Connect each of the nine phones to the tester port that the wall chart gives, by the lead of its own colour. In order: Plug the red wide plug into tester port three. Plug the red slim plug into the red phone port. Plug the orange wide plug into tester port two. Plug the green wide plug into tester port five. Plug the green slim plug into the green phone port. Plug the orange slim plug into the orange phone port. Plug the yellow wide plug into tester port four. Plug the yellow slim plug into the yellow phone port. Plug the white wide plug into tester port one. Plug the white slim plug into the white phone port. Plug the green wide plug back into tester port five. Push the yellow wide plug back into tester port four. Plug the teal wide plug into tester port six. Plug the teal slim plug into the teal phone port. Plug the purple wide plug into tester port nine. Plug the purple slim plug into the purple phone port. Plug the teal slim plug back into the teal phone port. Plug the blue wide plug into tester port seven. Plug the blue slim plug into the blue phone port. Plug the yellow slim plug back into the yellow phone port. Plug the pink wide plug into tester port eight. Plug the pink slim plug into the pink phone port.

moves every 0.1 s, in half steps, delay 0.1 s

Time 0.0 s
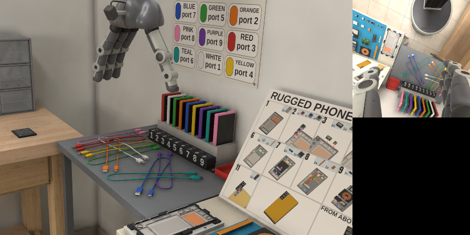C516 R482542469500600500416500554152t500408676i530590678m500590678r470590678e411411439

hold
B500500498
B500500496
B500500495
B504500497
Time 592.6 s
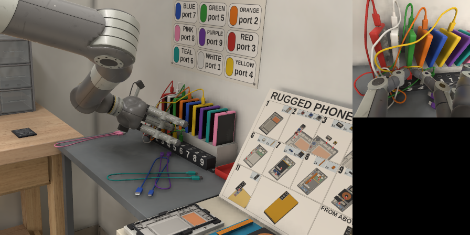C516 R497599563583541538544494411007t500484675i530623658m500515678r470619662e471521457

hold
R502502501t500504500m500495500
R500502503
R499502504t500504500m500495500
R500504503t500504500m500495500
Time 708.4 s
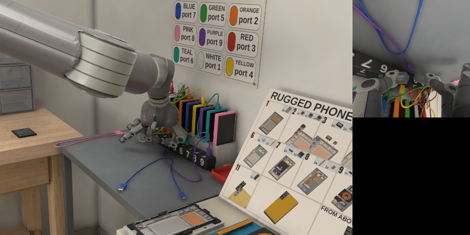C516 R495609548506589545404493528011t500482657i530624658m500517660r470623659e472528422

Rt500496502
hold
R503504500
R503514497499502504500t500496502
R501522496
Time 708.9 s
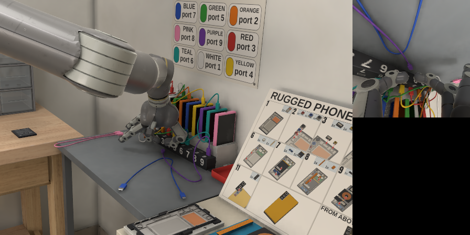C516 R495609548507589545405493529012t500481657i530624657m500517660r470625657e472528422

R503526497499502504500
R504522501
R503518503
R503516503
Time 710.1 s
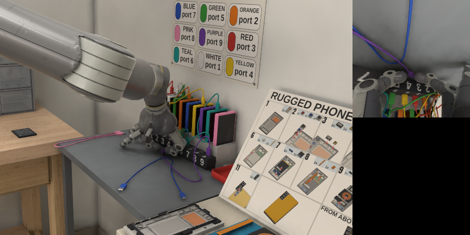C516 R495615547512590543410492542017t500477659i530624657m500518660r470625657e471530423

R499498502500512500500t500503499
R499502502500508500500
R502506501
hold
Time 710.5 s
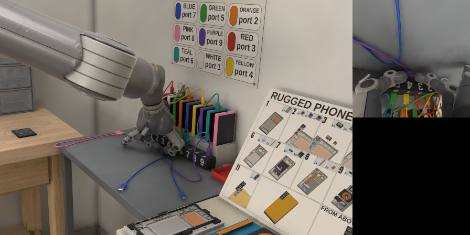C516 R495615548515590542413492549016t500479658i530624657m500518660r470625657e471529424

hold
hold
Rt500505500m500495500
R500500503e499506504
Rm500495500e499506504
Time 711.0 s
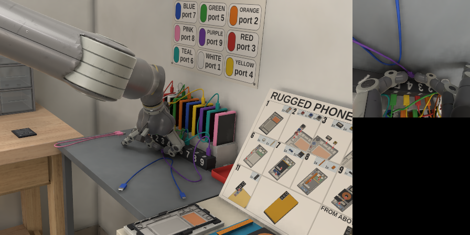C516 R495615548515590542413492549011t500481658i530624657m500516660r470625657e471530424

Rt500500499m500499500
Rt500502497i500498502m500495497r500497502
R500502500i500497503r500495505
Rt500503499i500496503m500495498r500493505
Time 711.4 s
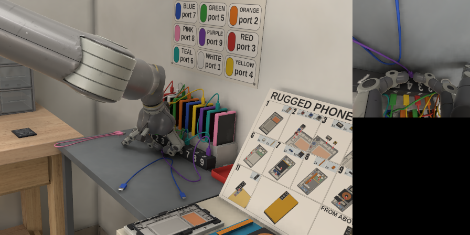C516 R495615548515590542413492549007t500482658i530624658m500513659r470623658e471530424

R498500499t500503499i500497503r500494505
R497492497i500498502m500497500
R494484495i500496503r500498502
R489480491t500503499i500498501m500497499r500498502
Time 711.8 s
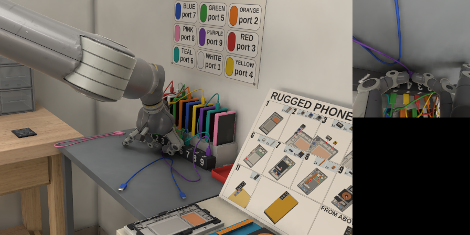C516 R495614547515590542413492549003t500484657i530621661m500510659r470617663e471530423

R484482488t500503499m500496498r500497502
R482484487t500502501i500510492m500499501r500508493e500494484
R488492492t500504501m500498502e499500492
R497498497
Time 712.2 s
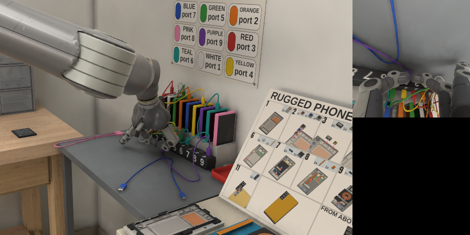C516 R492610545515590542413492549000t500486657i530617663m500508659r470619662e471528420

Rt500504501
Rt500503498m500495497r500500501
R502496501t500502498i500502498m500496497
R507490504t500498498i500502498m500501498r500500501
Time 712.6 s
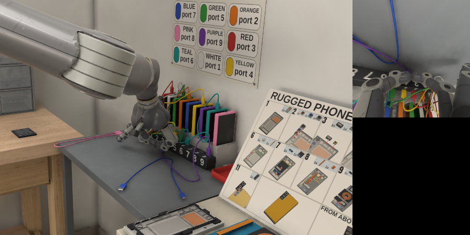C516 R492610545515590542413492549000t500489658i530623659m500508660r470624658e471528420

R509486505t500495500i500503497m500506500r500501499
R509484505t500495500m500507501
R507488504r500501499
Rr500504497
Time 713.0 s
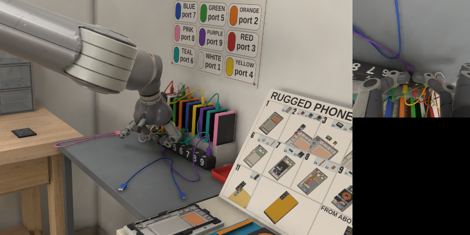C516 R493607546515590542413492549005t500484658i530622659m500513660r470622660e472526421

Rm500501500
Rr500502498
hold
hold
R504504495499492504500t500501500i500502498m500499499r500499501
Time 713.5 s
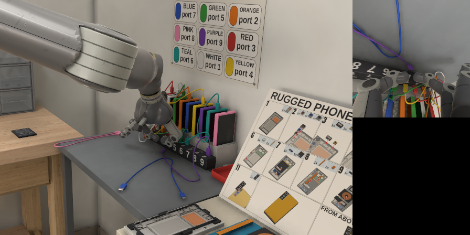C516 R494607546515590542413492549008t500483658i530622659m500515660r470625656e472525421

R507508492496484507500t500502499i500501499m500496498r500496503
R509510489495482509500t500501500i500502498m500498499r500499501
R508512491495482509500t500502499i500501499m500496499r500497503e497508503
R505512494498486506500t500500501i500505496m500501501r500502498
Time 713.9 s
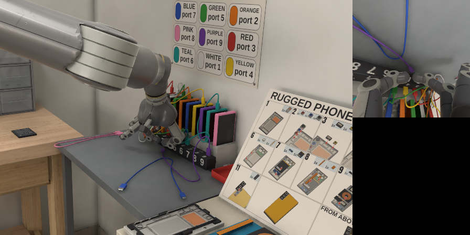C516 R495609544507591541409489541005t500484657i530621660m500512659r470623659e473524421

R503512497499492504500
R501514498499496502500i500504497
R500518500r500505496
R500520500r500505496
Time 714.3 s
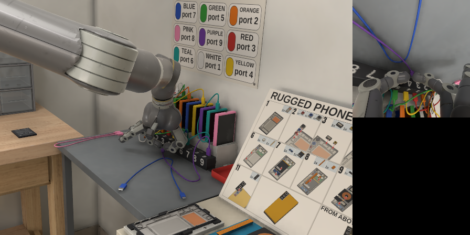C516 R495612543501592540407486534005t500484658i530625657m500513660r470620661e472527422

R500518500
R498510499
hold
R501500498
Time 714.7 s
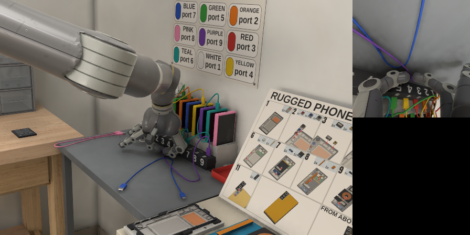C516 R495615543501592540407486534005t500484658i530624658m500513660r470625657e472528423

hold
Rt500505500m500496501
hold
Rt500505500m500495500
Rt500505500m500494500
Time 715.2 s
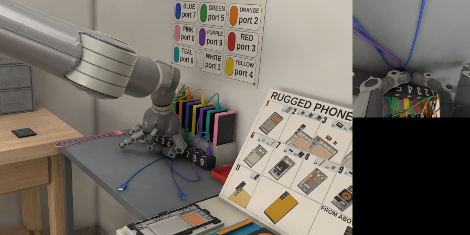C516 R495615543501592540407486534000t500487658i530624658m500511661r470625657e472528423

Rm500494500
Rt500505499m500494499
Rt500506499
Rt500503497i500500499m500495496r500499501
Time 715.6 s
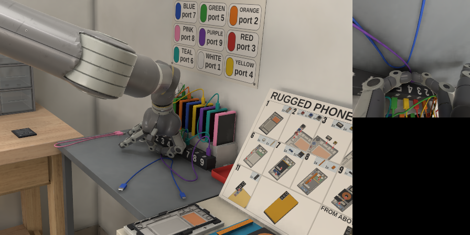C516 R495615543501592540407486534000t500490659i530624658m500508662r470625657e472528423

Rt500504496i500496503m500492495r500495504
Ri500494505r500493506
R500496500i500495504r500493506
R497480497500494500500i500498502r500492506
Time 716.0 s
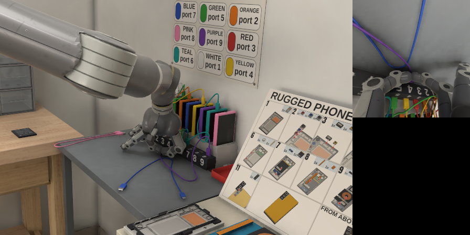C516 R495615543501592540407486534000t500490659i530616664m500508662r470621660e472528423

R493464496500488500500i500499501r500492506e503486490
R484468491500482500500e500494487
R476482485500476500500i500499500r500494504
R467494480500472503500
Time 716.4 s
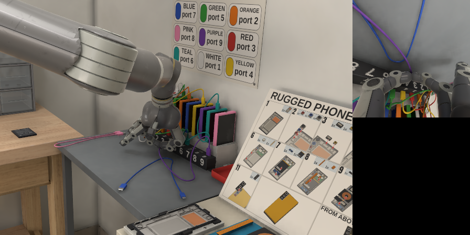C516 R493610542498592540404487526000t500490659i530614666m500508662r470612667e472526421

R464498477499470502500r500496502
R466502481500472500500i500503498r500497502
R472508484500476500500r500496502e495512490
R480516486499480502500r500496502e494516495
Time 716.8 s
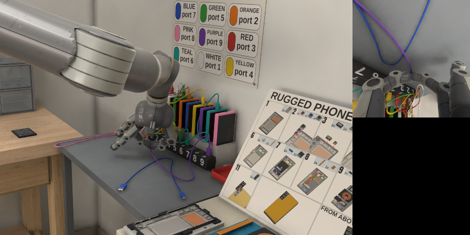C516 R486609538489592538401487505000t500490659i530608671m500508662r470607670e471526417

R485520493500484503500e494516500
R488524495499488502500e495516503
R491522495500490500500
R494514498500494500500
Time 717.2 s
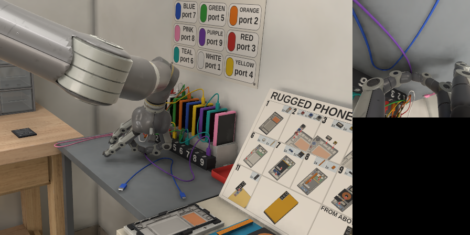C516 R482613535484592536401486492000t500490659i530612668m500508662r470603672e470530416

hold
hold
hold
Rt500503497i500502499m500494496r500502499
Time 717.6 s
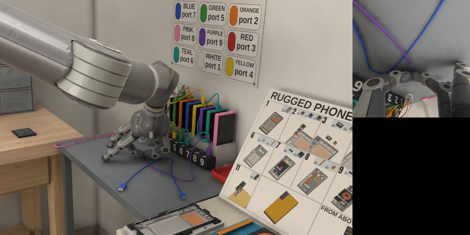C516 R481615535483592536402486489000t500490659i530612668m500508662r470603672e470531416

Rt500499498i500505496m500500497r500510494
Rt500494499i500510492m500507498r500516489
Rt500492500i500512490m500509499r500516489
Ri500508493r500513490
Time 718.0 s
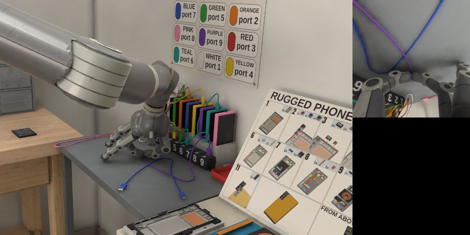C516 R481615535483592536402486489000t500488657i530616664m500509660r470611667e470531416

Rt500496500
hold
Rr500503497
hold
hold
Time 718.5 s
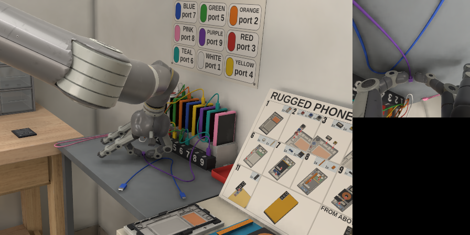C516 R481615535483592536402486489011t500482658i530624657m500516660r470622659e470531416

R500494500503496500500
R501484498506486500500
R501476498508478499500
R503474500510476498500
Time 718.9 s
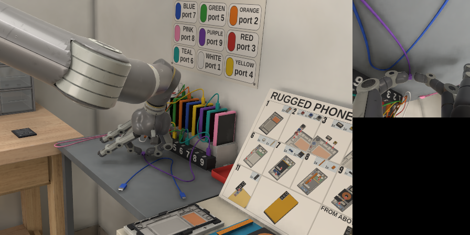C516 R482613535481591537403487482011t500481658i530624657m500516660r470622659e470531416

R499476504510474498500e496510499
R495478512511472499500
R491488516511474502500
R491500516509478502500e501504517
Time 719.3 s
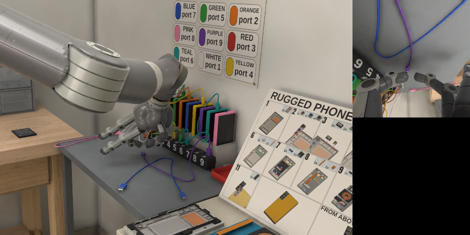C516 R481607537474588540408490461011t500481658i530624657m500517660r470622659e469532415

R494506510506486500500e502500513
hold
hold
hold
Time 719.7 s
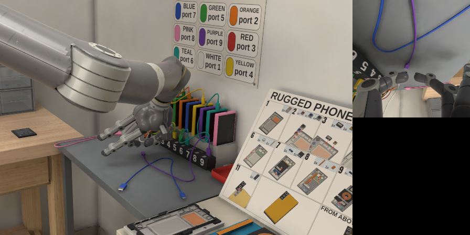C516 R480608538470586541412492453011t500481658i530624657m500517660r470622659e469533418

R502504501499510502500
R503506503499518502500
R503508503497526500500
R502510504497530500500
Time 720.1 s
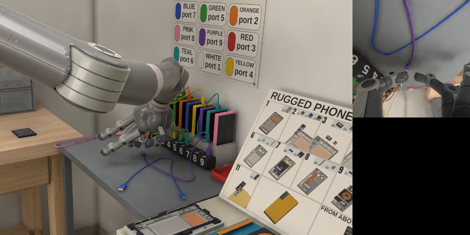C516 R480609539473587542408490462011t500481658i530624657m500517660r470622659e469533417

R502510504497528500500e498502487
R502510501497522500500
R502512501500512500500
R502514501500504500500
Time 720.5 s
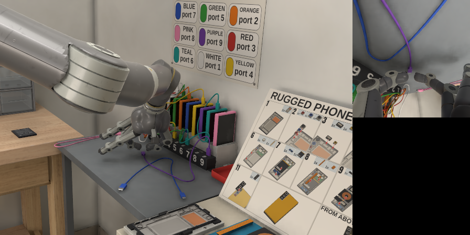C516 R481611540481587545403490480012t500481658i530624657m500517660r470622659e469533415

R500518500
R500518500e502496504
R500512500
hold
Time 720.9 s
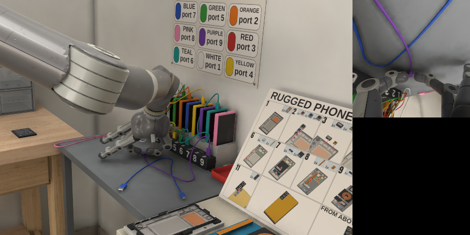C516 R481615540482587545402489481012t500481658i530624657m500517660r470622659e469533415

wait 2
Rt500505500m500495500r500502498
hold
R498500499m500495500
Rt500504500m500495500r500503497
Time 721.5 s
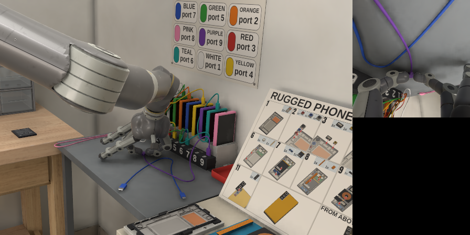C516 R481615540482587545402489481005t500484658i530624657m500513660r470622660e469533415

Rt500501499i500499501m500496498r500503497
Rt500505496i500494505m500489493r500499500
Rt500509493i500493506m500483488r500496503
Rt500510493i500492506m500483488r500494505
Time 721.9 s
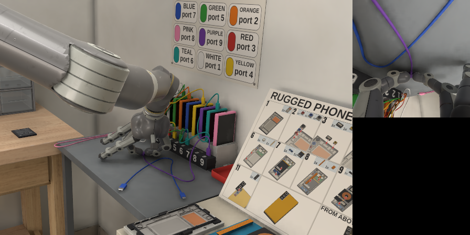C516 R481615539482587545402489481004t500485658i530623659m500513661r470620661e469533415

Rt500512493i500492506m500482489r500495504
Ri500492506r500496503
Ri500492505r500496502
Ri500492505r500497502
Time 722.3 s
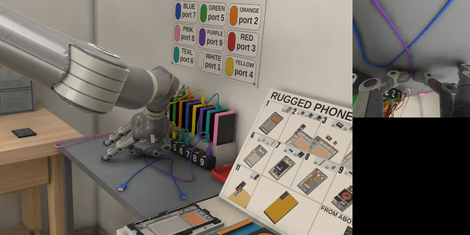C516 R481615539482587545402489481004t500485658i530615665m500512660r470612668e469533415

R502494501i500492505r500498501
R502482501i500492505r500495503
R500474500i500492505r500496503
R500472500i500492505r500496502
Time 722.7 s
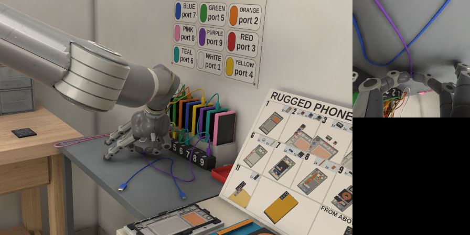C516 R481613540481587545402489481004t500485658i530608669m500512660r470607671e469531415

R499478502i500492504r500498501
Ri500493504r500501499
Ri500495502r500498501
Ri500496502
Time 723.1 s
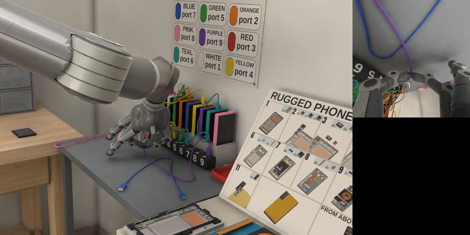C516 R481609540482587545402489481004t500485658i530599675m500512660r470604673e470528415

hold
R501494498497496497500
R503484497493488496500r500498501
R504476498487480494500e515468531
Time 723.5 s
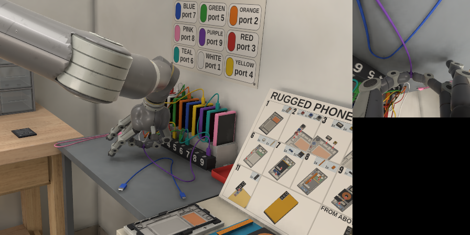C516 R481609539482588544403490480004t500485658i530595676m500512660r470602674e471528415

R504468498482476493500e519456545
R503464497480472493500e519448551
R505464497478470492500e517444554
R505466497479470490500e513450556
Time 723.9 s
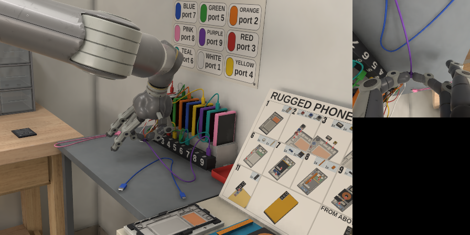C516 R482602538480593530407492464004t500485658i530595677m500512660r470600674e474518423

R507464498479470490500
R507466498481470489500
R508470497483470486500
R508474497485470484500
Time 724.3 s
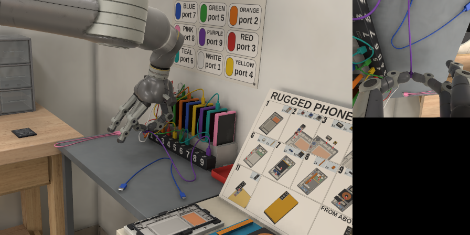C516 R483595537483598511417492444004t500485658i530595677m500512660r470600674e477507435

R508474497486472483500e500470531
R510476498489472480500
R510476498489470480500
R511476496487470481500
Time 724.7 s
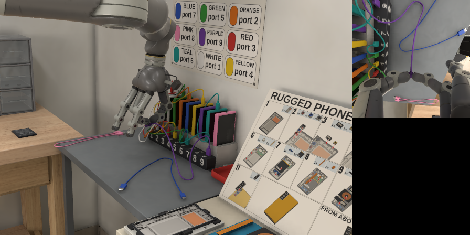C516 R486589536496600499431496428004t500485658i530595677m500512660r470600674e477500441

R511476499489472480500
R511478496489472480500e497478519
R511476496489470480500e497480516
R511476496489472480500e497476513
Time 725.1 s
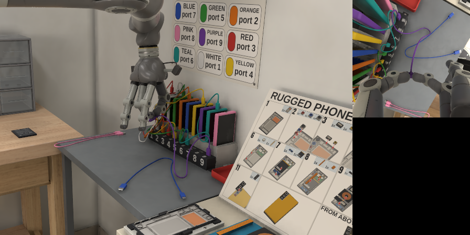C516 R489584535512599490449498414004t500485658i530595677m500512660r470600674e476493446

R513478498489472480500e497478513
R513480498487472481500e497482510
R513478498487472481500e497482510
R513480498490470481500
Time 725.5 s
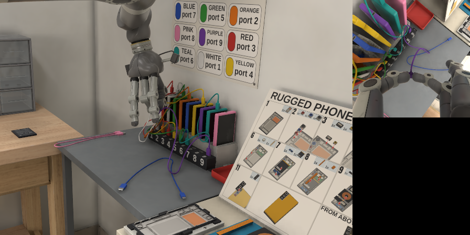C516 R492579535530595487469496405004t500485658i530595677m500512660r470600674e476489448

R515482497491470479500
R517482496495472478500
R515482497503472479500e505502470
R515482497505472478500e507510458
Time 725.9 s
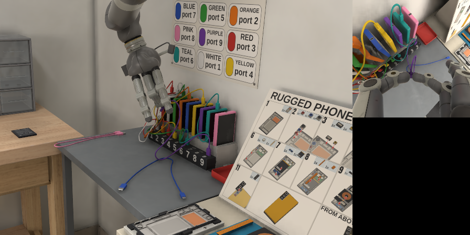C516 R496574534547588490491493401004t500485658i530595677m500512660r470600674e475485447

R520484496507472480500e505510457
R521486497507470480500e505510449
R520486499505470478500e504514446
R521486497507470477500
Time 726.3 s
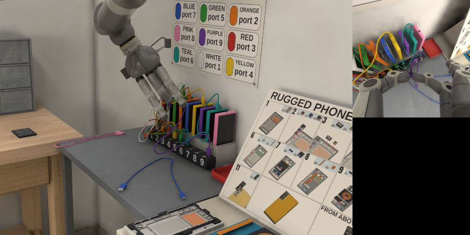C516 R500570534561579506513497401004t500485658i530595677m500512660r470600674e477487437

R523486498508470478500
R523488498507470480500
R523488498505472478500
R523490498508472478500e495516438
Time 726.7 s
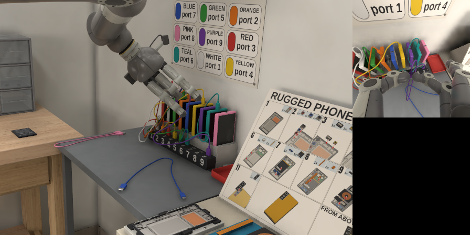C516 R505567534570567524535497406004t500485658i530595677m500512660r470600674e477490425

R523490498508470478500e492518438
R523492498507472480500t500512492m500483490r500498500
R520496504506476484500
R523500510503486490500r500498501
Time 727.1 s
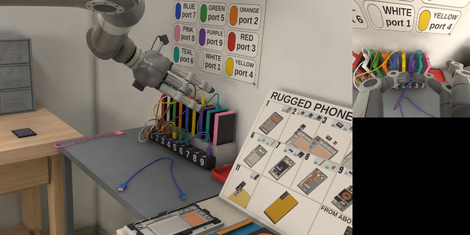C516 R510564534573554542554494416004t500485658i530595677m500512660r470599675e475492414

R532502515r500497501
R536506520501498498500
R534508522
R524506518e503510515
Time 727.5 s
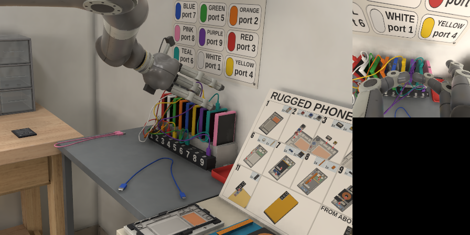C516 R517564538572550548559492419004t500485658i530595677m500512660r470595676e475492414

hold
hold
R500498497
hold
